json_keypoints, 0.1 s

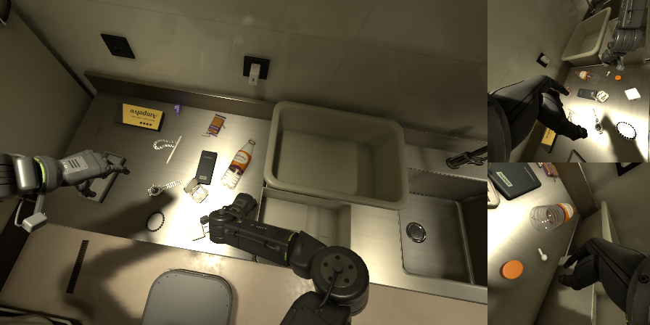R 493 -197 880, -5 -31 -95, 99 -15 0, 7, tips 12 25 105, 14 52 107, 5 37 62, -8 34 55, -18 33 50. L 442 119 1153, 0 0 -100, -76 65 0, 48, tips 13 2 104, 13 -80 105, 5 -37 62, -9 -34 55, -18 -33 50. Base. Camera 333 -181 1666, 38 2 -92, 17 -99 5
{"right": {"points": [498.8, -160.4, 993.6, 479.5, -195.1, 879.6, 506.4, -199.1, 879.5], "thumb": [11.6, 24.7, 104.5], "index": [13.7, 52.3, 107.1], "middle": [4.8, 36.6, 62.0], "ring": [-7.9, 34.0, 55.0], "little": [-18.2, 33.0, 49.8]}, "left": {"points": [442.4, 119.0, 1273.5, 416.3, 140.7, 1153.4, 468.4, 96.6, 1153.5], "thumb": [13.0, 2.3, 104.1], "index": [13.1, -80.2, 105.4], "middle": [5.4, -37.0, 62.3], "ring": [-8.8, -33.6, 55.3], "little": [-17.7, -32.7, 49.8]}, "base": [0.0, 0.0, 0.000]}

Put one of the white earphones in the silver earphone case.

{"right": {"points": [534.7, -148.7, 976.1, 500.9, -175.0, 862.1, 538.6, -190.8, 862.0], "thumb": [12.1, 16.0, 104.2], "index": [13.0, 63.0, 105.7], "middle": [4.8, 36.6, 61.3], "ring": [-7.9, 34.0, 55.2], "little": [-18.1, 33.0, 50.0]}, "left": {"points": [443.1, 119.7, 1273.1, 416.9, 141.3, 1153.1, 469.0, 97.2, 1153.2], "thumb": [13.0, 2.2, 104.1], "middle": [5.4, -36.7, 62.0], "ring": [-8.9, -33.6, 55.1], "little": [-17.3, -32.7, 49.9]}, "base": [-0.1, 0.0, 0.000]}
